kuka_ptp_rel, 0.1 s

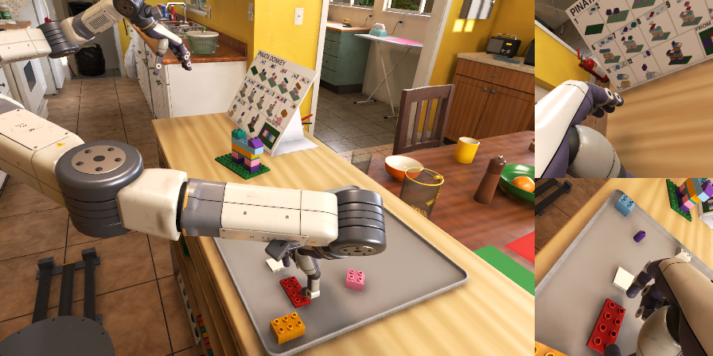R joints 56 76 -52 32 116 -100 -112, 389 -695 41, 0 0 -100, 39 92 0, 38, tips 15 11 114, 15 83 115, 6 44 74, -10 40 66, -21 39 59. L joints 90 18 -66 88 55 -97 60, 624 32 248, 0 0 -100, -100 0 0, 96, tips 15 12 123, 21 -106 124, 4 -106 125, -13 -107 122, -28 -104 102. Torso joints 705. Camera 29 -944 495, 64 59 -50, 69 -72 4

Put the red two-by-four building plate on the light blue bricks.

R: PTP_REL {A1 -0.10, A2 -1.02, A3 0.01, A4 -1.84, A5 -0.46, A6 -0.05, A7 -1.46}
R: GRIP(37.3)
